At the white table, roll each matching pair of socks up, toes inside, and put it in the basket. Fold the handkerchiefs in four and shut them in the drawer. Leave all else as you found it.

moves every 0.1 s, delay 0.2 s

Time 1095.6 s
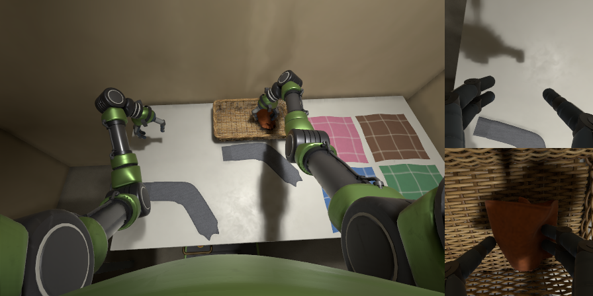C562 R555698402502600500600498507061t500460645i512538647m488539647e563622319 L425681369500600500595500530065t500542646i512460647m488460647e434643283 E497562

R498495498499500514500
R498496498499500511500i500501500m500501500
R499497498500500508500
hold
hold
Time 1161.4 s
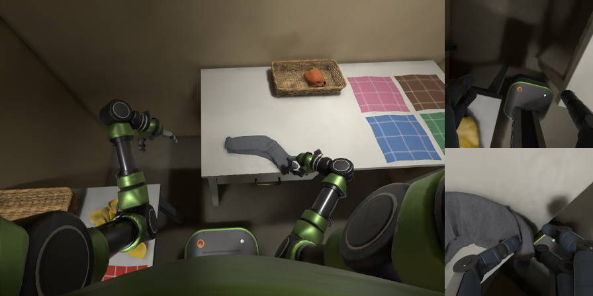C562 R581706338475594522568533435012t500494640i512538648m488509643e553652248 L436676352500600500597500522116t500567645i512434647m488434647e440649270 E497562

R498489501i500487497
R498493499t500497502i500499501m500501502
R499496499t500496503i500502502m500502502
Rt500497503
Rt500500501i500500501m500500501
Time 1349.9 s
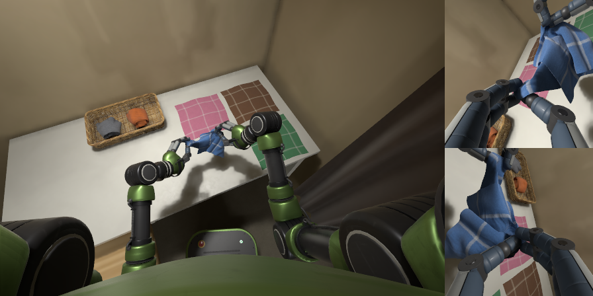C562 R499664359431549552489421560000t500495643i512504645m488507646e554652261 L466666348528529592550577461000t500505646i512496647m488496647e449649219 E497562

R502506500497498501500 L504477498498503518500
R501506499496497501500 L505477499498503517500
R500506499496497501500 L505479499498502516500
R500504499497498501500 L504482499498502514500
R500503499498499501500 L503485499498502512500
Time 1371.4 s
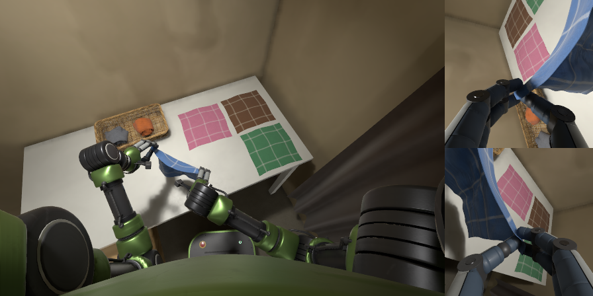C562 R483679320505559581540425552000t500495643i512506645m488505644e564652248 L433668343536556574483582446000t500504646i512497647m488496647e450652238 E497562

R500489498498502488500 L494507495499503501500
R500490498498502489500 L494506496499503501500
R499491497499502490500 L495505496500502502500
R499493498499502492500 L497504496500502501500
R500495498 L498502497
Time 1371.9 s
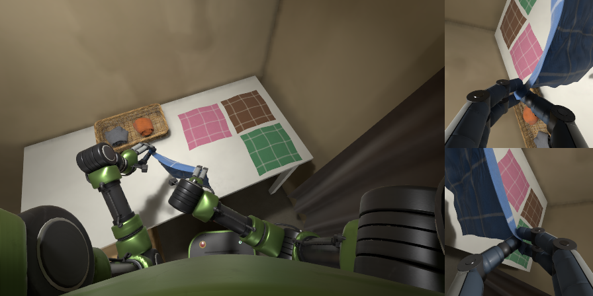C562 R483674320517559579527420554000t500495642i512506645m488505644e554652252 L430671342538558572479581446000t500504646i512497647m488496647e450652238 E497562

R501497498499501497500 L499501498
hold
hold
hold
hold
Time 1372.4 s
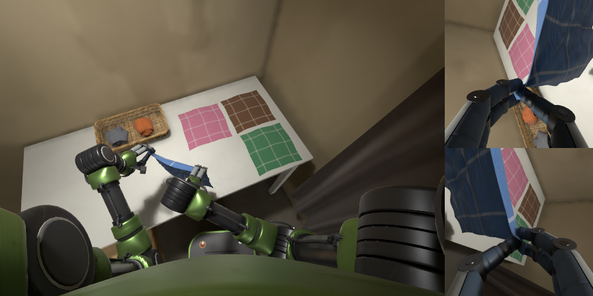C562 R482673319523559578522419554000t500495642i512506645m488505644e550652254 L430673341539558571478581446000t500504646i512497647m488496647e450652238 E497562

hold
hold
hold
hold
R502501499 L501500499
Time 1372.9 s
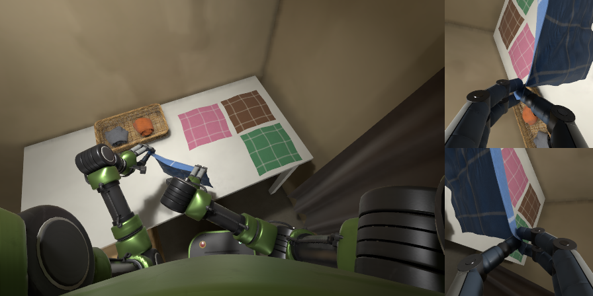C562 R482673319523559578522419554000t500495642i512506645m488505644e550652254 L429673341539558571478581446000t500504646i512497647m488496647e450652238 E497562

R502502499 L501502499499500501500
R502507499499500501500 L501506499498500501500
R502512499497500502500 L501511500497500502500
R502518500495500502500 L501518501495500502500
R503523501494500503500 L502523502494500503500
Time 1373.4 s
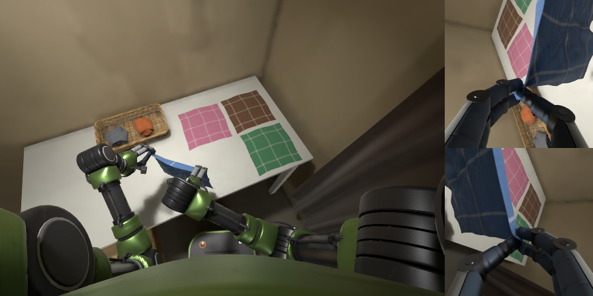C562 R483674319522559577523420555000t500495642i512506645m488505644e550652254 L429674341538560570477580445000t500504646i512497647m488496647e450652238 E497562

R503526502493499503500 L502525502493500503500
R504526503493499503500 L502525503493500503500
R505524506493500503500 L503523507493500503500
R506521510494500503500 L505521511494500503500
R508517516495500502500 L507517516495500502500
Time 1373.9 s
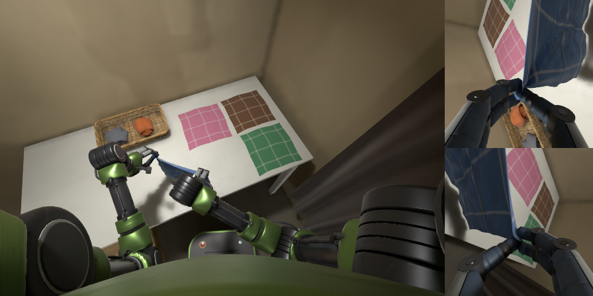C562 R483685321519568571526427563000t500495642i512506645m488505644e552652253 L430685343536568564474573437000t500504645i512497647m488496647e449652240 E497562

R510514520496500502500 L508514520496500502500
R511512522496500502500 L510512522496500502500
R511511523496500502500t500509496 L511511523497500502500
R512511523 L511510524497500502500
R512510524497500501500 L511510524497500501500
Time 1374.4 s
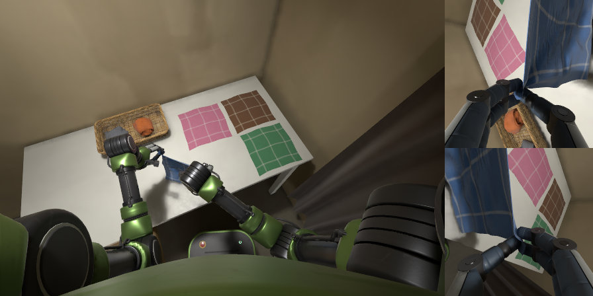C562 R487693329517574566528433568000t500495642i512506645m488505644e552652254 L433693351533574559472567432000t500504645i512497647m488496647e446652248 E497562

R511511523497500502500 L511511524496501501500
R511512524496500502500 L510512523496500502500
R511514523496500502500m500492497 L510513523496500502500
R511515522495500502500 L510514522496500502500
R510515521495500502500i500491496 L510515521495500502500
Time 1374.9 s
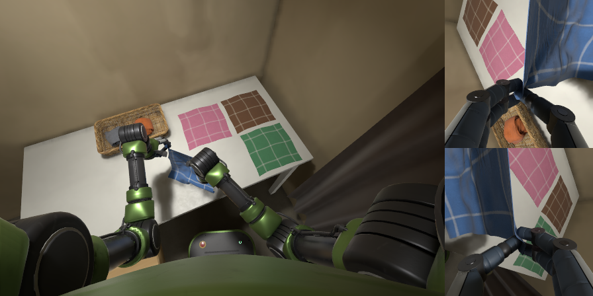C562 R492699340515578561530437572000t500495643i512506645m488505645e550652257 L437698362531578554470562428000t500504645i512497647m488496647e444651259 E497562

R509515521495500502500t500510495 L510515520495500502500
R510516521495500502500 L509516521495500503500
R510516521495500502500 L509516521495500503500
R510516521495500502500 L510516521495500502500
R509516521495500502500 L510516521495500502500
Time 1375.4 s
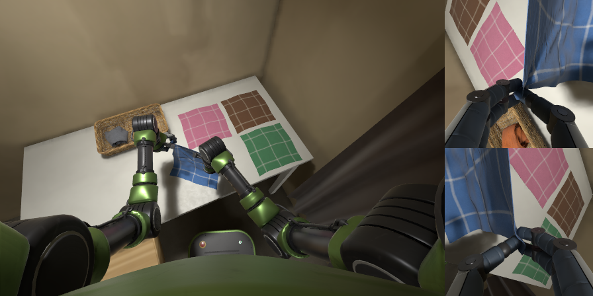C562 R496706350513583555532444577000t500495643i512506645m488505645e547651263 L441706372529583548468556423000t500504645i512496647m488496647e443648271 E497562

R510516521495500503500 L510516521495500502500
R510516521495500503500 L509516521495500503500
R510516520495500502500 L509515520494500502500
R509515519495500502500 L509514520495500502500
R508513517496500502500 L508512517496500502500
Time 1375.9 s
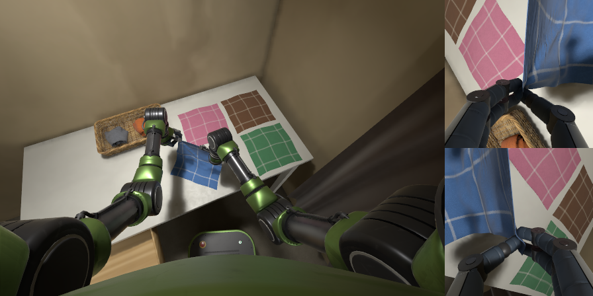C562 R500714359510587548534452581000t500496643i512506645m488505645e544649271 L446714381526587541466548419000t500504645i512496647m488496647e443643286 E497562

R506510513497500502500 L507510513497500502500
R504507508498500501500 L504506507
R503503504 L502502503499500501500
hold
hold
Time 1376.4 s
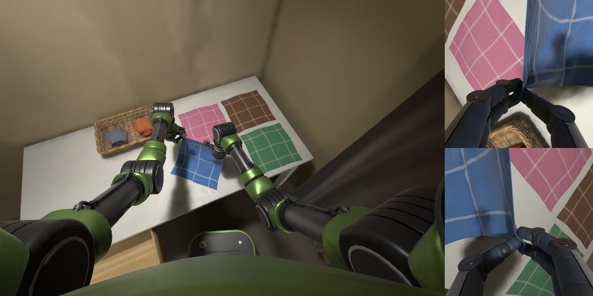C562 R502719365508590543535457584000t500496643i512506645m488505645e542646279 L448719388524590536465543416000t500504645i512496647m488496647e444634299 E497562

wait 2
R500499499
R500499497 L500499497
R499499493500499500500 L498500492500499499500
R498500489501499499500 L497500486501499499500
R496501484502498499500 L495500480502499499500
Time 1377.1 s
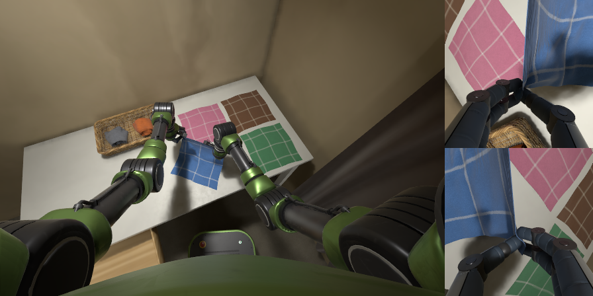C562 R503719366508590543535457584000t500496643i512506645m488505645e542646280 L448719388523590536465542416000t500504645i512496647m488496647e445634300 E497562

R495501481502498499500 L494500477502498499500
R495503478502498500500 L493502475502498499500
R495505478502498500500 L493505475502498500500
R495508478502499499500 L494508475502499500500
R495510478502500499500 L494510475502500500500
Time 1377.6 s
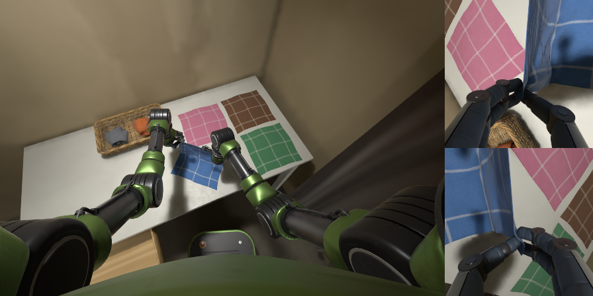C562 R501720359508589545532455584000t500496643i512506645m488505645e544648274 L446720380524589538468545416000t500504645i512496647m488496647e444641290 E497562

R495511477 L494511475502500499500
R495512477502500500500 L494512476
R495513477 L494512476501500499500
R495513478 L494513477501500500500
R495513479501500500500 L494514478501500500500
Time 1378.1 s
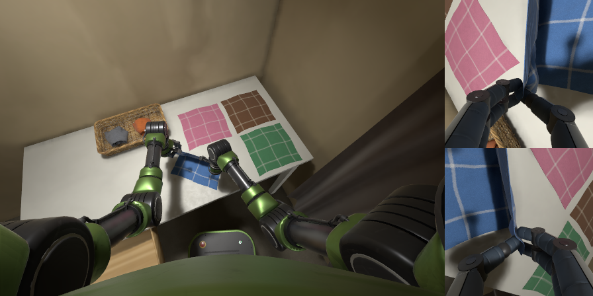C562 R498725350508588547531453582000t500496643i512506645m488505645e546650267 L443725370524588541469547417000t500504645i512496647m488496647e443646277 E497562

R495514480 L495514480501500500500
R496515482501500500500 L495514481501500500500
R496516482 L495515481501500500500
R495516483501499500500 L494515482501500500500
R495515483 L494515482
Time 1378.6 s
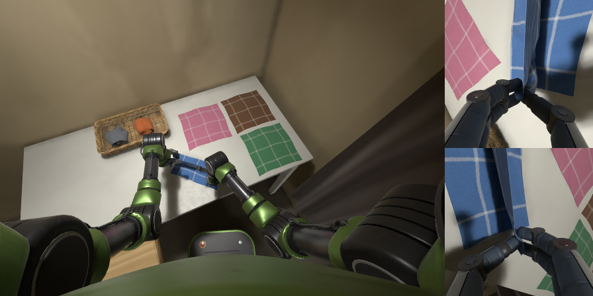C562 R496731341509587549531451582000t500496643i512506645m488505645e548651262 L440731361525587542469548418000t500504645i512496647m488496647e443649269 E497562

R496514484501500500500 L495514483501500500500
R496514485 L496514484
R497513487 L496512487
R497512489500500500500 L497511489
R498511491 L497511490
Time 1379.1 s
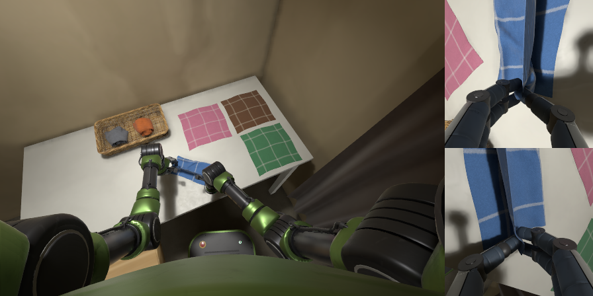C562 R494738334509586550530450581000t500496643i512506645m488505645e548651260 L438738353525587543469550419000t500504645i512496647m488496647e443650263 E497562

R498510492 L498510492
R498508493 L498508493
R498506494 L499506494
R499504496 L499504496
R500502497
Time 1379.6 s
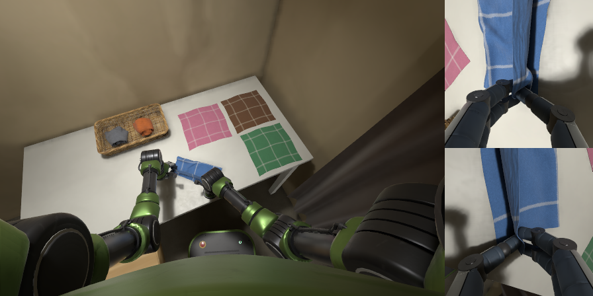C562 R492743330509586550530450581000t500496643i512506645m488505645e548651260 L436743349525587543469550419000t500504645i512496647m488496647e443651262 E497562

L500500499
hold
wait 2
R500499499501500500500 L500499498501500499500
R500499498501500499500
R500499497502500499500 L500499497502500499500t500484492i500514493
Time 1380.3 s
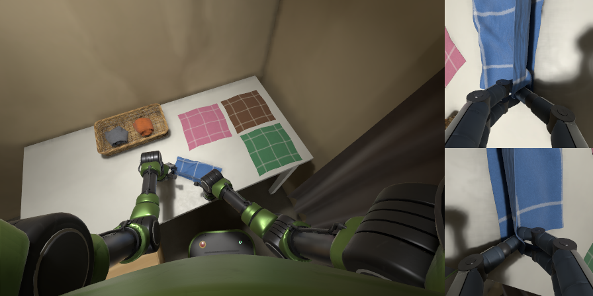C562 R492745329509586550530450581000t500496643i512506645m488505645e548651260 L436744348525587544469550419000t500504645i512496647m488496647e443651261 E497562

R500499496t500505498i500494498m500496498 L500498497t500489494i500509495m500510495
Rt500497501i500502500m500503500 L500498496t500497498i500503498m500503498
R500498497499500500500t500491503i500507501m500508502 L500498497499500501500t500510500i500491499m500491499
R500498498498500501500t500490503i500508501m500508502 L500498498498500501500t500505500i500497499m500497499
R500498498498500501500t500489502i500509501m500509501 L500498499498500501500t500513500i500489499m500489499
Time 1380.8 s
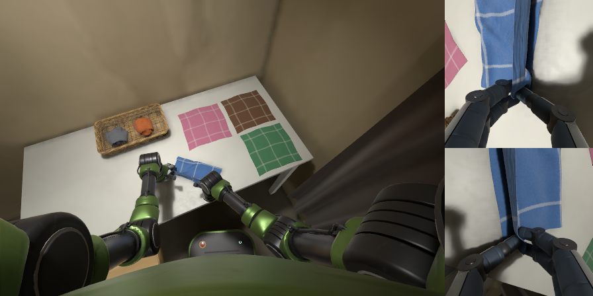C562 R492744328510585551530448580000t500494643i512507646m488507645e548652259 L436744347526585545470551420000t500504645i512495647m488495647e444651260 E497562

R500498499498500501500t500494501i500505501m500505501 L500498498498500501500t500509500
R500498498498500501500t500497500m500503500 L500498497498500501500t500506500i500493500m500493500
R500497497497500501500t500496500i500504500m500504500 L500498497497500501500t500503500i500496500m500496500
R499498494497500501500 L499498494497500501500t500503500i500496500m500496500
R498499491496500502500 L498498492496500501500
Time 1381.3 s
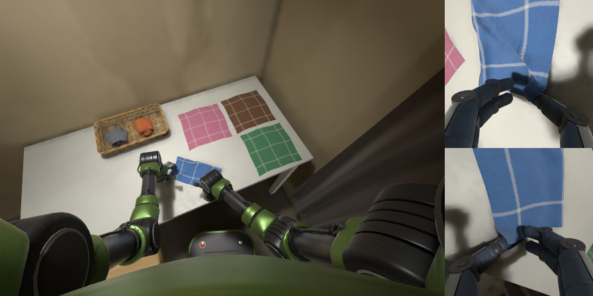C562 R491744328508587548531451582015t500483646i512516647m488516647e548652259 L435743347525587542469548418015t500517645i512484646m488484646e444651260 E497562

R496500488496500502500t500499500 L496499488496500502500
R495500485495500502500 L495500485495500502500
R495500483494500502500 L494500483495500502500
R495500483494500502500 L494499483494500502500
R495498484495500502500 L495497484495500502500
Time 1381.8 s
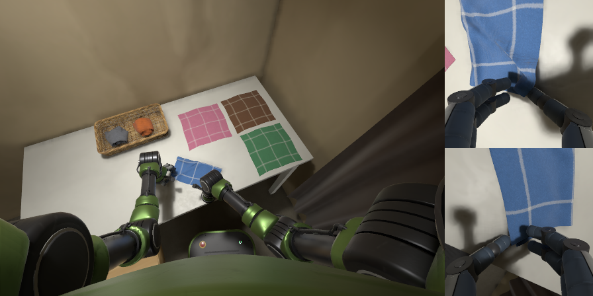C562 R490744323506590543532458585022t500480646i512519647m488519647e549652259 L434743342522590536468542415021t500520645i512481646m488481646e444651259 E497562

R495494485496500502500 L495494485496500502500
R495488486 L496488486
R496482488 L497482487
R497476489500500500500 L497476489
R498474491501500499500 L498474491501500500500
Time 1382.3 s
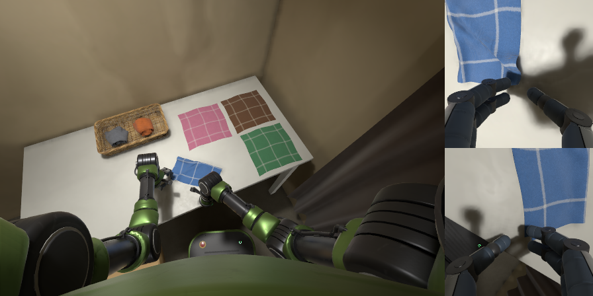C562 R487741316504593537533464587022t500480646i512519647m488519647e550652257 L431741335520593531467536413022t500520645i512481646m488481646e444652256 E497562

R499476493 L498476493
R499481494501500499500 L499481494501500499500
R499487496501500500500 L499487497
R499493498 L500493498
hold
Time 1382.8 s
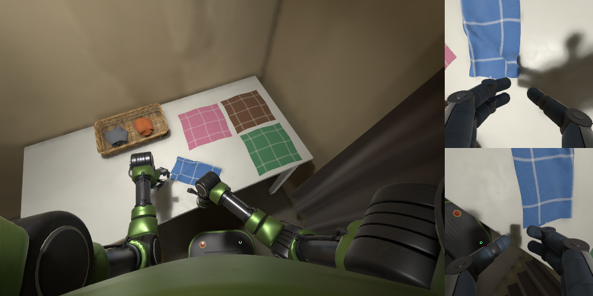C562 R486731313505593538532463587022t500480646i512519647m488519647e553652254 L430731332521593532467537413022t500520645i512481646m488481646e446652249 E497562

hold
hold
R501499499 B500499504
B501497516
B502493532
B504490547
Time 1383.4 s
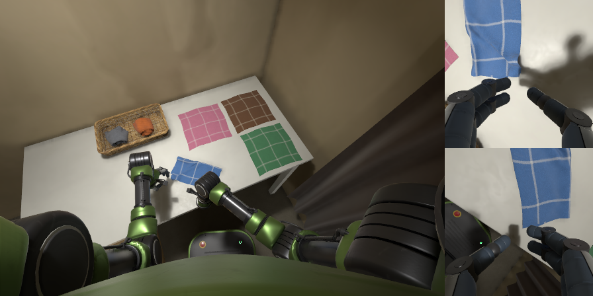C562 R486730313505592538532463587022t500480646i512519647m488519647e554652253 L430730332521592532468537413022t500520645i512481646m488481646e446652248 E497562

B505487558
B505486565
B505485567
B505486565
L500499499 B505487558
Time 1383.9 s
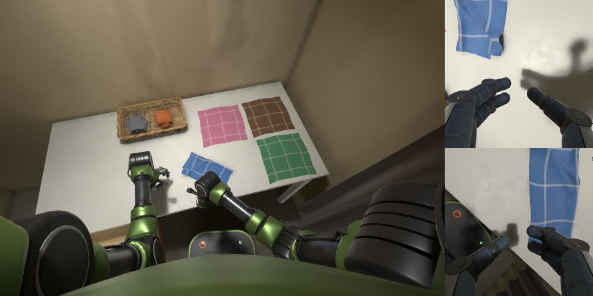C562 R486730313505592538532463587022t500480646i512519647m488519647e554652253 L430730332521592532468537413022t500520645i512481646m488481646e446652248 E497562

B504490547
B503493533
B501497517
hold
hold
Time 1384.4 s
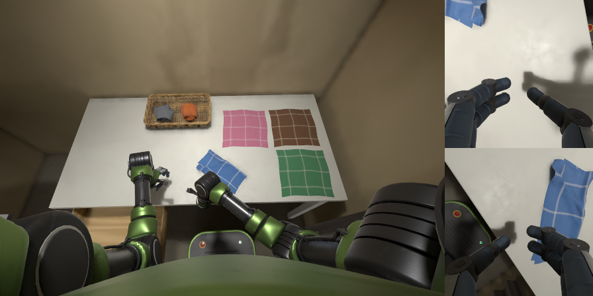C562 R486730313505592538533463587022t500480646i512519647m488519647e553652253 L430730332521592532468537413022t500520645i512481646m488481646e445652248 E497562

R500499499500501500500 L501499499 B500500500
R502499501500502500500 L503499500500502501500
R505499505499505501500 L506499501500505501500
R509500508499509502500 L510499502501509502500
R512499512498513503500 L515499502501513503500
